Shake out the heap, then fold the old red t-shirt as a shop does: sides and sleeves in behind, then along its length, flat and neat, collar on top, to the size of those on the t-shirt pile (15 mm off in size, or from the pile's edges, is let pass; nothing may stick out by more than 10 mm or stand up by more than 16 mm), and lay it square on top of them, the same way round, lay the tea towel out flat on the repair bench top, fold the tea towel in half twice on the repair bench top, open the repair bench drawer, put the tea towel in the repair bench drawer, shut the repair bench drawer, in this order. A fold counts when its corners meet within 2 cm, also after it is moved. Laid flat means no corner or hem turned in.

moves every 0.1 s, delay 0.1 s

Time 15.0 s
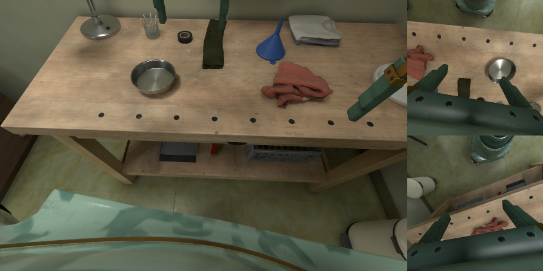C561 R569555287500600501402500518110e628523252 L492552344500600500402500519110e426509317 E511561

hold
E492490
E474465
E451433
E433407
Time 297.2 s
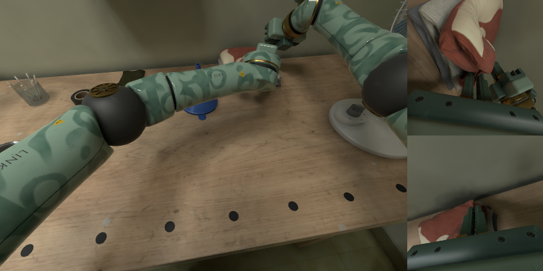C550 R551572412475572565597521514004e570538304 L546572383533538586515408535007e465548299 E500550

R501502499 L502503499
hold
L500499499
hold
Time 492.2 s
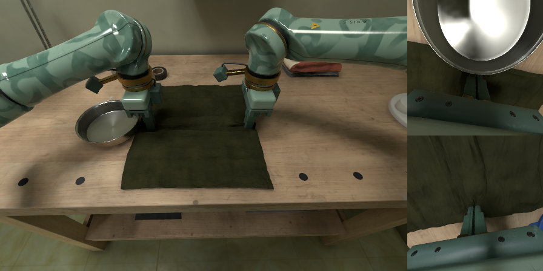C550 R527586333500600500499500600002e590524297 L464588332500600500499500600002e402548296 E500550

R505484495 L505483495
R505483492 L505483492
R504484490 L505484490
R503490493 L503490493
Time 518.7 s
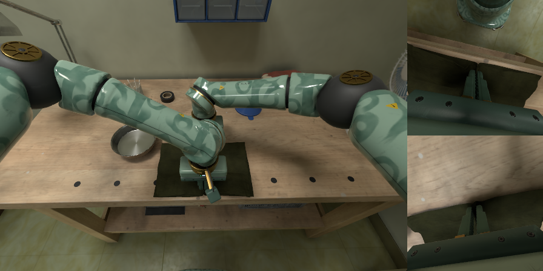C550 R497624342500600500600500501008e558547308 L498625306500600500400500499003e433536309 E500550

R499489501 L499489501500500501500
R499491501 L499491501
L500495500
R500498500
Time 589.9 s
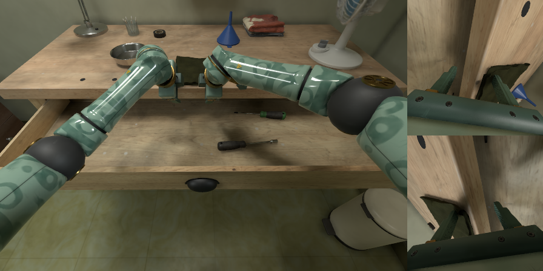C550 R500598388486578561499562421077e561548305 L475599388514578561500438579075e427573296 E500550

R499501500
L500500500
R500500500
hold
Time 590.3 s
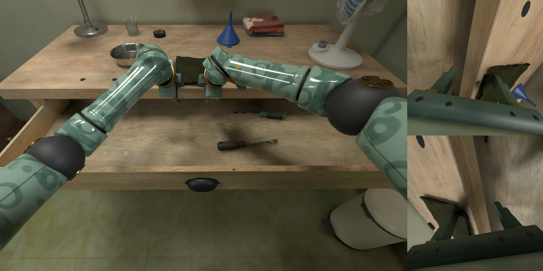C550 R500599388486578561499562421077e561548305 L475600388514578561500438579075e427573296 E500550

R500501500
hold
hold
L500501500
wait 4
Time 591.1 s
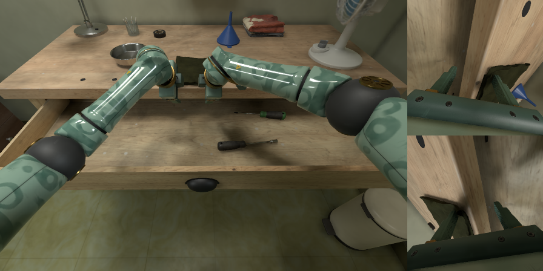C550 R500599388486578562499562422077e561548305 L475600388514578561500438579075e427574296 E500550

R500500498 L500500498
R500500496 L500500496
R500500494 L500500493
R500500492 L500500492
R500500491 L500501491
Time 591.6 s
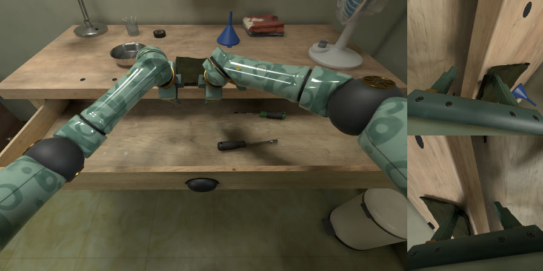C550 R500599387486578562499562422077e562548305 L475600386514578561500438578075e426575296 E500550

R500500491 L500500491
R500500491 L500500492
R500500491 L500500492
R500500491 L500500491
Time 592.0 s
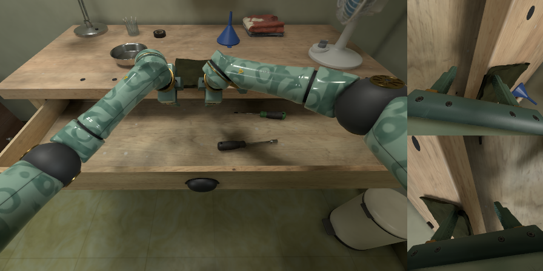C550 R500599383486578562499562422077e565547305 L475600383514578561500438578075e424576294 E500550

R500500491 L500500491
R500500492 L500500491
R500500492 L501500492
R500500493 L500500494
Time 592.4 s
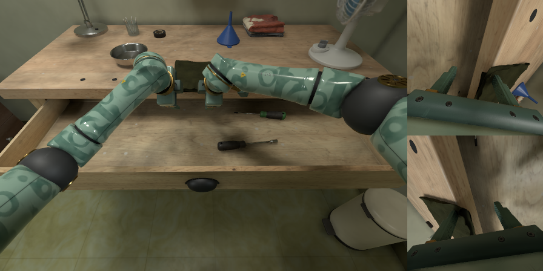C550 R500599380486578562499562422077e567547305 L475600380514578561500438578075e422578293 E500550

R500500495 L500500495
L500500497
hold
hold
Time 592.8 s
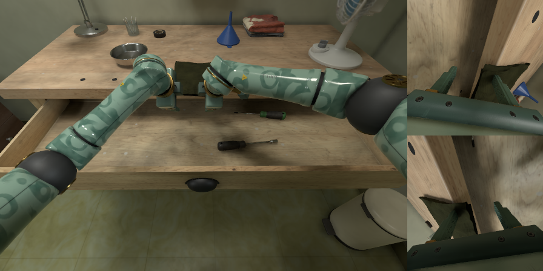C550 R500599378487578561499562422077e569547305 L475600377514578561500438579075e421579292 E500550

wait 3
R500498500500500500493 L500498500500500500495
R500496501500500500481 L500497501500500500483
R500495503 L500496503
R500495505500500500488 L500495504500500500488
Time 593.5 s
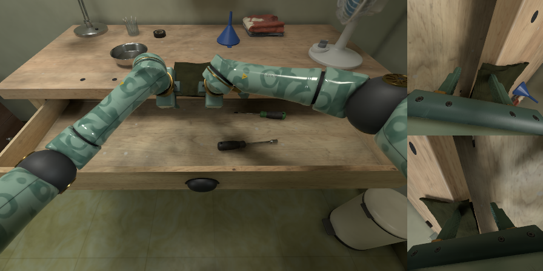C550 R500598378487578561499562421058e568546305 L475599378514578561500438579058e421579292 E500550

R499495505 L500495504
R499495505500500500488 L500495505500500500488
R500495505 L500495505
R501495505500500500489 L500495505500500500489
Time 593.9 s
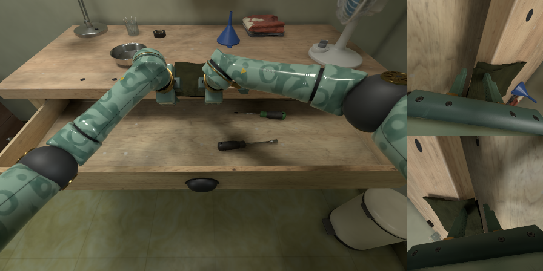C550 R500596380487578561499562421034e567546305 L475598380514578561500438579034e423577293 E500550

R501496504 L500495504
R500496504500500500490 L500495504501500500490
R500496504 L500496504
R500496504500500500493 L500496504500500500487
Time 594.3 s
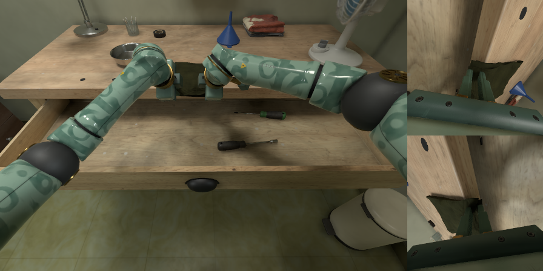C550 R500595382487578561499562421013e566545305 L475596382514578561500438579013e424575295 E500550

R500496503500500500493 L500496503
R500497502500500500495 L500497502
hold
hold
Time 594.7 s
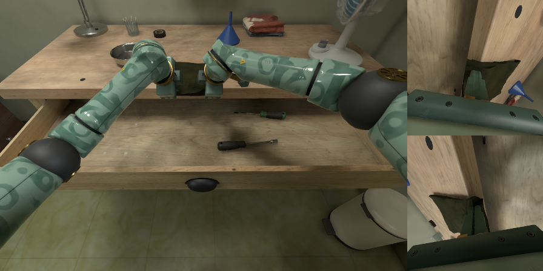C550 R500594384486578561499561421002e565545305 L475595383514578561500438579000e424574296 E500550

R500499500
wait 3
R500499500501500500510
R500499500501500500505
hold
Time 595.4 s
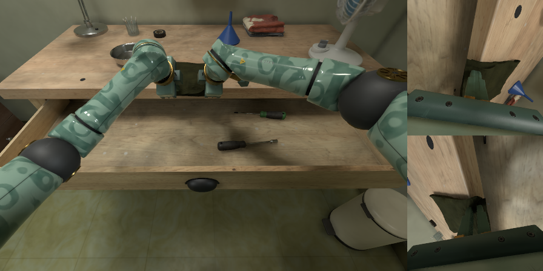C550 R500593384486578561499562421012e564545305 L475595384514578561500438579000e424574296 E500550

R500499499500500500505 L500498499
R500499499500500500508
L500498498
R501498498 L500497498500500500510
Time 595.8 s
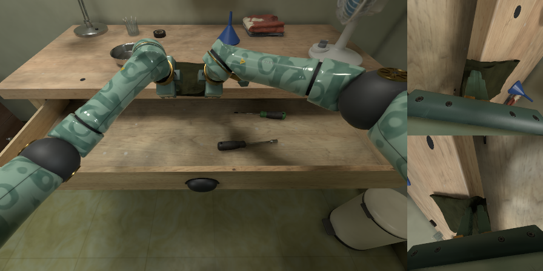C550 R500593384486578561499562421012e565545305 L475594383514578561500438579000e424574296 E500550

R501496497 L499496497500500500507
R501494496 L499495496
R501493494 L499494494500500500504
R501492493500500500503 L499493494500500500506
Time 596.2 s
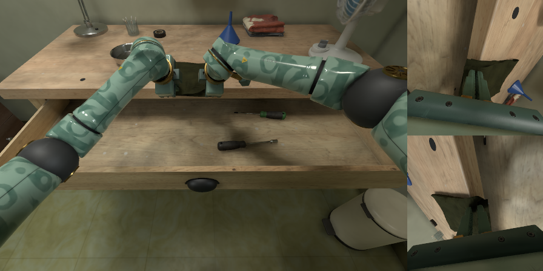C550 R501592383487578561499562421012e566544305 L475593382514578561500438579004e424574295 E500550

R501492494 L499493495
R501494495500500500508 L499494495500500500510
R501495496 L499494496
R500495496500500500508 L500495496500500500510
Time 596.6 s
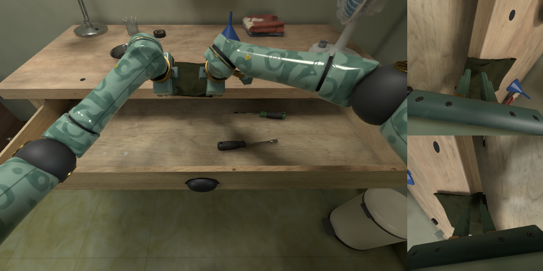C550 R501589381487578561499562421022e568542305 L474590380514578561500438579020e422574295 E500550

R500495497 L500496497
R501497498 L499497498
hold
R500499499 L500499499
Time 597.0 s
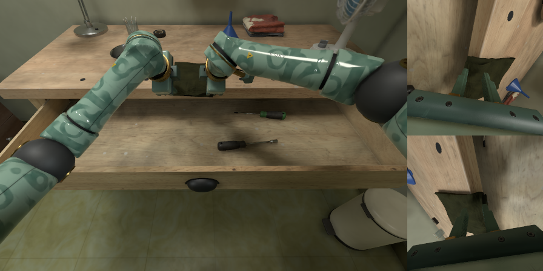C550 R501587380487578561499562422030e569541305 L474589379514578561500438579030e422574295 E500550

hold
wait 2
R499500498501499500506 L501500498502500500506
R498501497503499501517 L502500497504500500517
R498503497506499501500 L502501498505500500500
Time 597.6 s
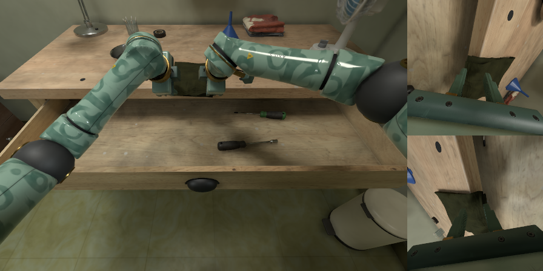C550 R501588379486577562500563422047e569541305 L474589379514577563500437577046e422574295 E500550

R498504497507499501511 L502502498507501500511
R498505498507498501500 L501504498508501500500
R499507499507498501509e506506498 L501506499507500500509
R500510500507498501500 L501508501507500500500
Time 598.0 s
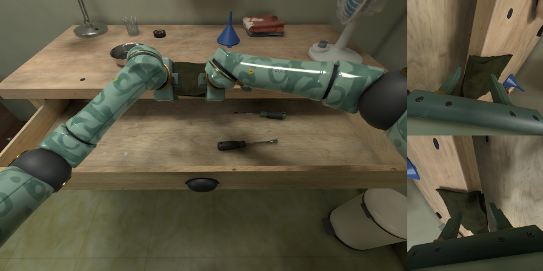C550 R500590379483570569500570429067e572544304 L475590378514570570501429571067e419578292 E500550

R500511501507498501509 L500511502507500500509
R500513502507499501500 L500512503506500500500
R500512504506499502504e501507499 L500511504506500500504
R500510504504499501500e498498501 L500508504505500500500
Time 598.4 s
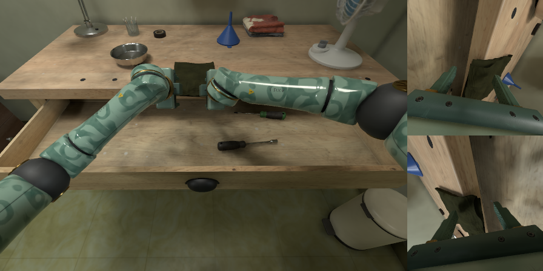C550 R500595380481562576500577436080e574549303 L475595380514563576500423564080e418582289 E500550

R500505506503499500500e496494502 L500506505503501500500
R500504508e495497501 L500504508502500500500
R500503510501500501500e495501501 L500503511
R501502512 L501502512
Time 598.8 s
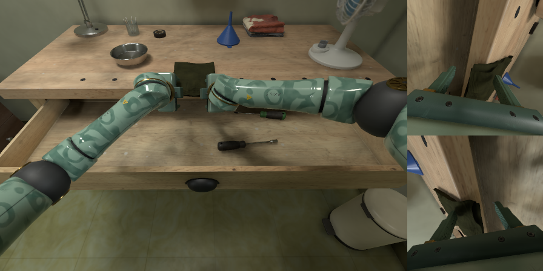C550 R500598383480559578500580439080e572548304 L475598383514560579501420560080e418583288 E500550

R501502513 L500501513
R500500512 L500500512
R500499509 L500499509
L500499504
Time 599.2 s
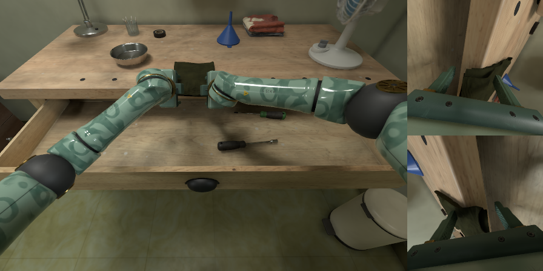C550 R500599389479559578500580440080e569549304 L475599388514559579500420560080e420581291 E500550

R500500501
hold
hold
R500496500 L500497501
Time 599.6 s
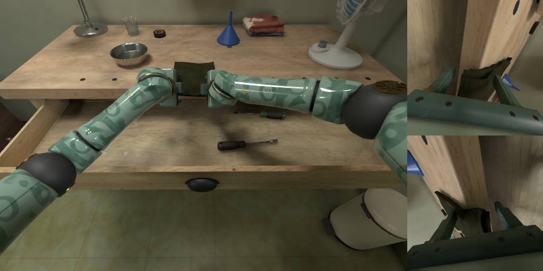C550 R500599389479559578500580440080e569549304 L475599389514559579501420560080e421580291 E500550

R500494502 L500495502500500499496
R500493502 L500494501
R500494500500500499492 L500495499500500500491
R500494496 L500495497
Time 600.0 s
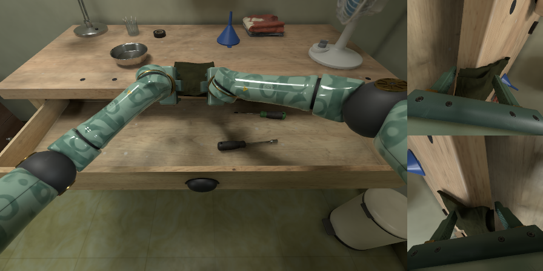C550 R500597390479559578500580440079e568548304 L475597390515559579500420560069e421579292 E500550

R500493493500500500490 L500495496500500500491
R500493493 L500495495
R500494493500500500490 L500495494500500500490
R500494492 L500496494
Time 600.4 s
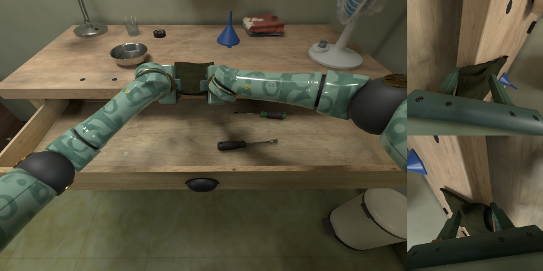C550 R500594388480559578500580440052e570547304 L475595388515559579500420560051e420579291 E500550

R500494493500500500491 L500496494500500500491
R500494495 L500496495
R500495497500500500490 L500495497500500500490
R500495498 L500496498
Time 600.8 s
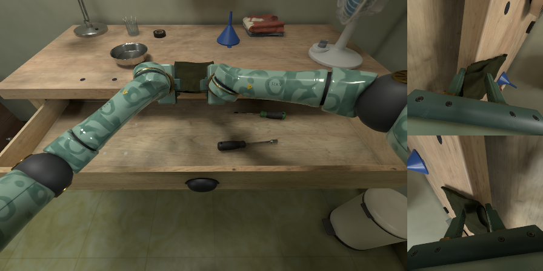C550 R500592385480559578500580440033e572545304 L475594386515560579500420560032e419580291 E500550

R500496498500500500489 L500496498500500500489
R500497498 L500497498
R500497498500501500489 L500497498500500500490
L500498498
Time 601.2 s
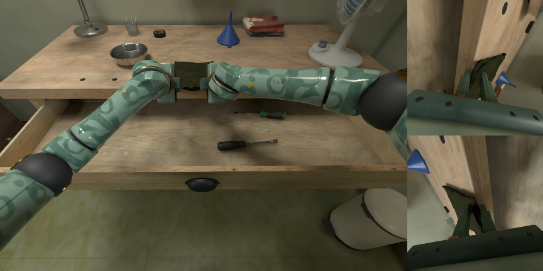C550 R500591385480559578500580440012e572544304 L475592385515560579500420560011e419580291 E500550

R499500499500500500494 L500499498500500500495
R500501499500499500494 L500500498500500500495
R500501498
hold
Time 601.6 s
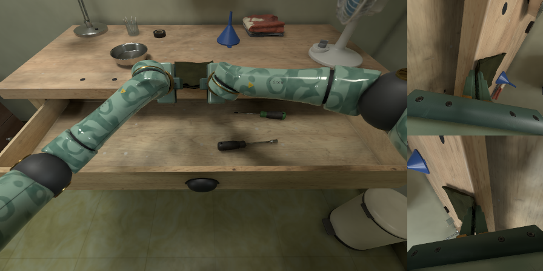C550 R500591384480559578500580440004e572544304 L475592385515560579500420560004e419580291 E500550

hold
R500499500501500500490
hold
hold
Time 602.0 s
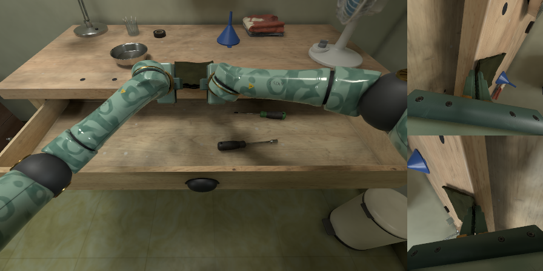C550 R500591384480559578500580440004e572544304 L475592385515560579500420560004e419580291 E500550

R500497498499501500500e499493500 L500497498499500500500
R500493497497501500500 L500493497498500500500
R499489495496500500500 L499489495497500500500
R499486495496500501500 L499486494496500501500
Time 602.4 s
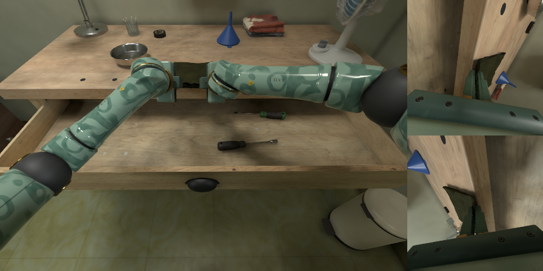C550 R500590384480561577500578438004e572542304 L475591384515561578500422562004e419579291 E500550

R499484495495500501500 L498484494495500501500
R498483494494500500500 L498483494495500500500
R497482494494500500500 L498482494495500500500
R497480494494500500500 L497480493494500500500
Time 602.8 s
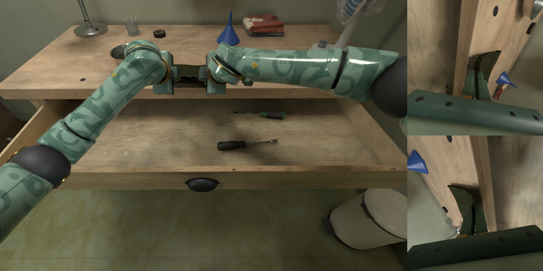C550 R499583381480566572499573432004e573537304 L474584382514567573501426567004e419576293 E500550

R497479493493500500500 L497479492493500500500
R496477492493501500500 L496477492492500500500
R495475492492501500500 L495475492492500500500
R494475492492500500500 L495475491492500500500
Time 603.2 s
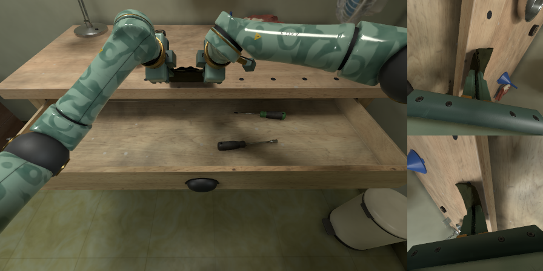C550 R498574378480573565499566425004e571531304 L472575379514574565501434575004e420571296 E500550

R493476492492500500500 L494476491492500500500
R493477492492500500500 L493478492493500500500
R493479493493500500500 L493479493493500500500
R493480493494500500500 L492481494493500501500
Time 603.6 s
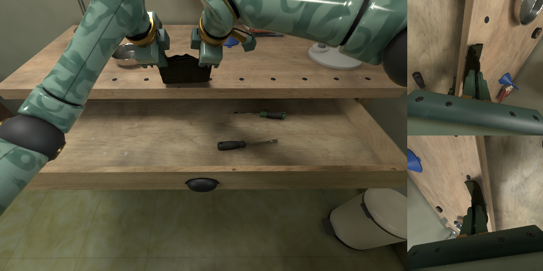C550 R495564375480581556499557418004e567524304 L470565375515581557501442582004e421563300 E500550

R492481494494500500500 L491481494494500501500
R490482494494500500500 L490482494495500500500
R490484495495500500500 L490483494495500500500
R491486495495500500500 L491486495494500500500
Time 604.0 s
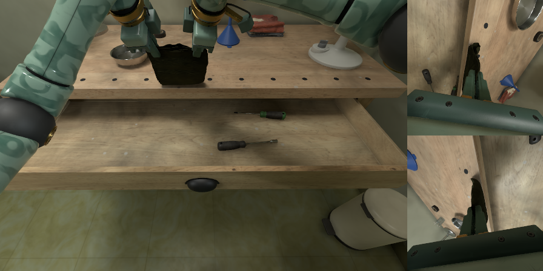C550 R491556372480585548499549413004e561519303 L466557373514586549501450587004e420555302 E500550

R494490496495500500500 L495491496495500500500
R496496498496500500500 L497496497496500500500
R498506500 L498505499
R499514502 L498513502499500500500
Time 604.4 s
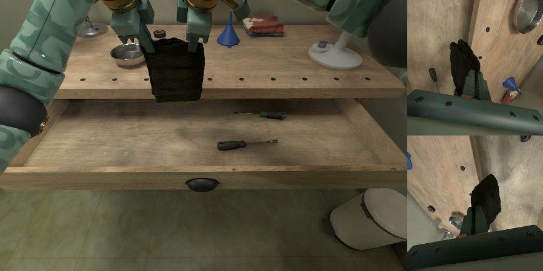C550 R488553371480588543499543410004e556516303 L463555372514589543501456590004e420550303 E500550

R500521503499500500500 L499521503499500500500
R500526503 L500527504
R500529503 L500529504
R500529503 L500529503
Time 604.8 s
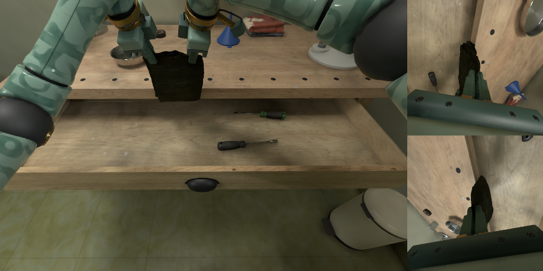C550 R488563373480589542499542409004e555521304 L463565373514590542501457590004e419555302 E500550

R500527503 L500526502499500500500
R500524502 L500524502
R500522501499500500500 L500522502
R500520501 L500520502
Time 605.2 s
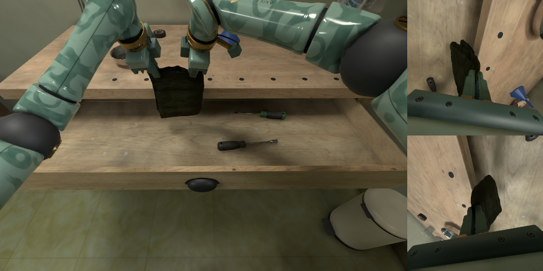C550 R488575374480589542499542409004e556528305 L463576375514590541501458591004e419562300 E500550

R500519501 L499519501
R500518501 L500518501
R500517500 L500518501
R500517500 L500516501
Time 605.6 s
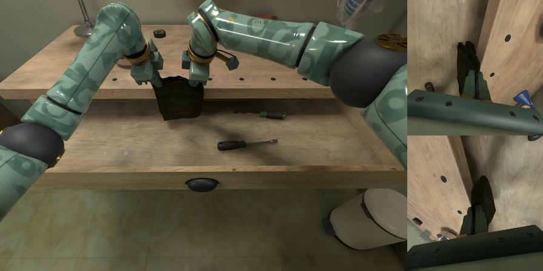C550 R488583375480589541499542409004e555533306 L463585376514590541501458591004e419566298 E500550

R500513500 L500513500
R500509499 L500509500
R501504499 L500504499
hold
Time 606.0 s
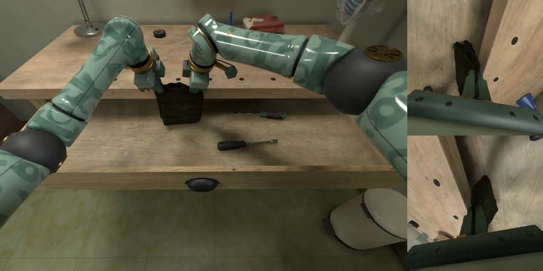C550 R488589375480589541499542409004e555537306 L463590376514590541501458591004e419569297 E500550

hold
hold
hold
hold
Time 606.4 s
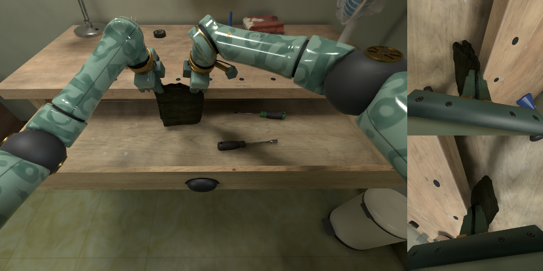C550 R488589375480589541499542409004e555537306 L463590376514590542501458591004e419569297 E500550

hold
hold
hold
hold
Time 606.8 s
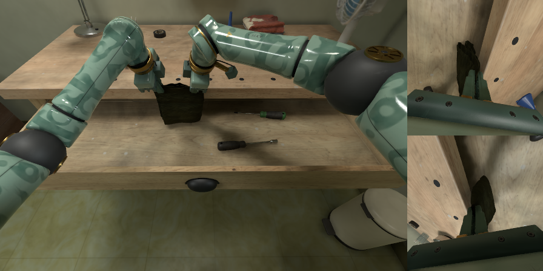C550 R488589375480589541499542409004e555537306 L463590376514590542501458591004e419569297 E500550

hold
hold
hold
R500502505 L500502505
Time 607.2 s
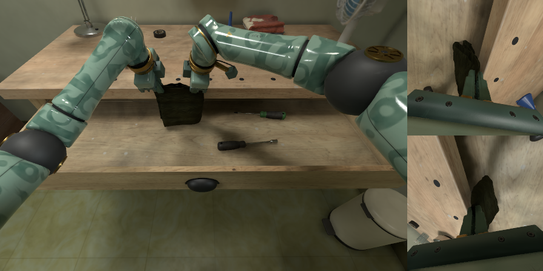C550 R488589375480589541499542409004e555537306 L463590376514590542501458591004e419569297 E500550

R500505509 L500505509
R500509507 L500509507500499500500
R500511501 L500510502499499500500
R500510494498500500500 L500509494498500500500
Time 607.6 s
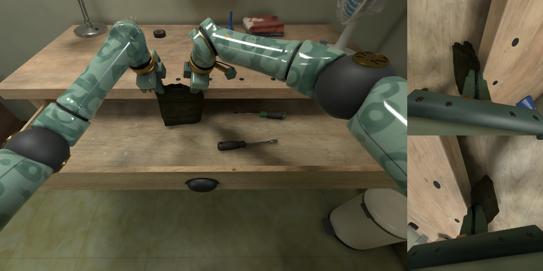C550 R488592378480589541499542409004e552539305 L463594379514590541500458591004e421569297 E500550

R500508488496500500500 L500508488497500500500
R500506481495500500500 L500507482496500500500
R500505477494500500500 L500505478495500500500
R500504476494500500500 L500504476494500500500
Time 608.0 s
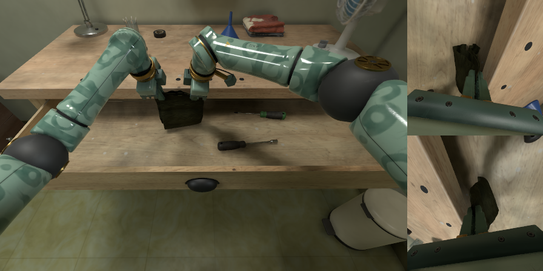C550 R488596372480591536499537407004e554540306 L463597373514592537500463593004e420572296 E500550

R500505476494500500500 L500505476494500500500e495508494
R500507478494500500500 L500507478494500500500
R500510481494500500500e505500500 L500509481494500500500
R499512482494500500500 L500512482494500500500
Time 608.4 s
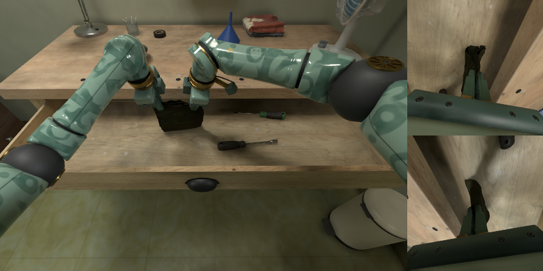C550 R488599363479594528499529404004e558540306 L463600364514595529500471596004e417575293 E500550

R500513483495500500500 L500514483494500500500
R500516483495500500500 L500516484495500500500
R500517485495500500500 L500517485495500500500
R500514488495500500500 L500514488495500500500
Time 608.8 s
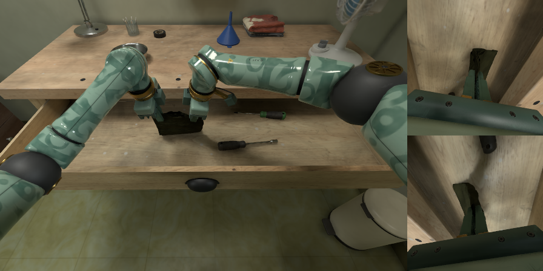C550 R488605356480596521499521402004e560542306 L463607356514597521500478598004e414578291 E500550

R500510491 L500510492
R500505495498500500500 L500505495498500500500
R500501498 L500501498
hold
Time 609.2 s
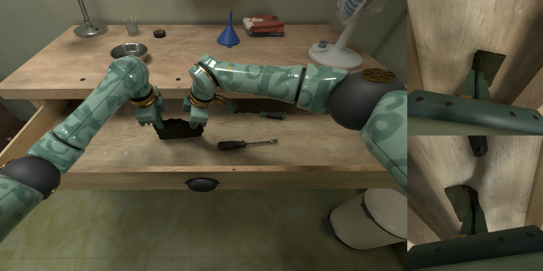C550 R488609353480596517499517401004e560545305 L463610353514598517500483598004e414580289 E500550

hold
R500502497 L500502497
R500505494499500501500 L500505493499500500500
R500509490497500501500 L500509490497500500500
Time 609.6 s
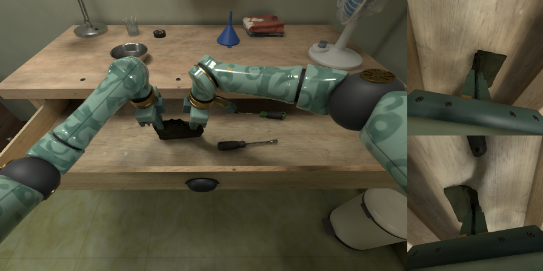C550 R488610352480596517499517401004e560545305 L463611353514598517500483599004e414580289 E500550

R500512487496499500500 L501512487496500500500
R500514486496499500500 L501513486496500500500
R500513487496500500500 L500513487497500500500
R500513487496500500500 L500514488496500500500
